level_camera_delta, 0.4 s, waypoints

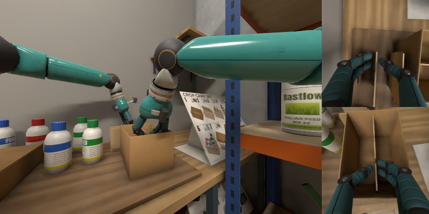R -39 94 339, -26 82 51, 89 -1 46, 8, tips 0 -13 145, 12 12 147, -12 12 147. L -148 100 533, 33 93 19, 51 -1 -86, 14, tips 0 16 145, 12 -15 147, -12 -15 147. Base. Head 23 0. Camera 196, 0 0 100, 100 0 0

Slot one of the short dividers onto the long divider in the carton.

R500500500500500500499t500500500i500500500m500500500 L500500500500499500486t500493501i500510500m500509500 B500500500 E500498
